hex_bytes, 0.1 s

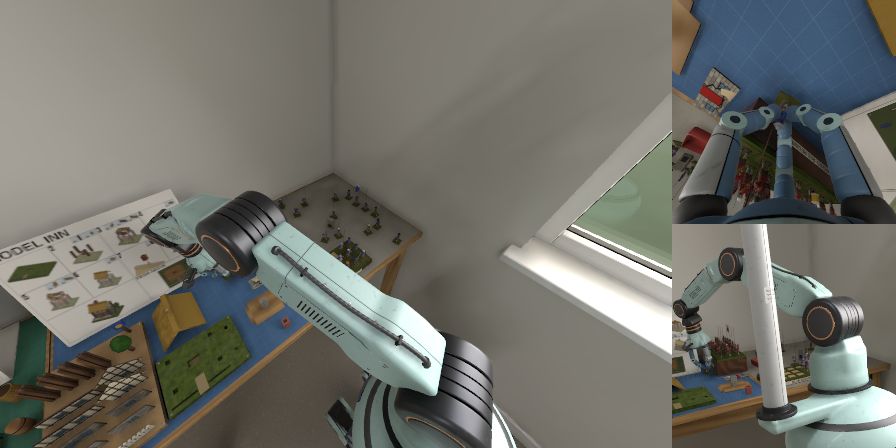R -377 650 409, 16 98 13, -83 6 56, 5, tips 0 -12 147, 8 5 146, -9 6 146. Base. Head -41 46. Camera 698, 0 72 70, 100 0 0

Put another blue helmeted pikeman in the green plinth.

7F67FD7CD800800800FFF8007F28028168098077E680B80B800800800800800
